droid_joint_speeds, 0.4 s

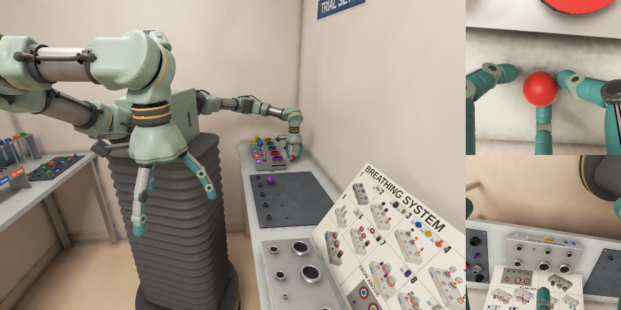R joints 5 121 3 110 -91 105 76, 329 -462 337, 0 0 -100, 0 100 0, 142, tips 0 -82 147, 71 41 147, -71 41 147. L joints 62 65 -71 76 -128 96 125, 478 522 16, 0 0 -100, -81 58 0, 42, tips 0 25 147, 33 -19 147, -22 -12 147. Torso joints 366. Base. Camera 578 -784 583, -31 87 -39, 95 31 -5

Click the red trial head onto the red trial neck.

[0.00, 0.00, 0.00, 0.00, 0.00, 0.00, 0.00, 0.00, 0.000, 0.000, 0.000, 0.000, 0.000, 0.000, 0.000, 0.000, 0.000, 0.01, 0.01, 0.00, 0.12, -0.03, 0.04, 0.09, 0.70, 0.000, 0.000, 0.000, 0.000, 0.000, 0.000, 0.000, 0.000, 0.000, 0.000, 0.000, 0.000, 0.000]
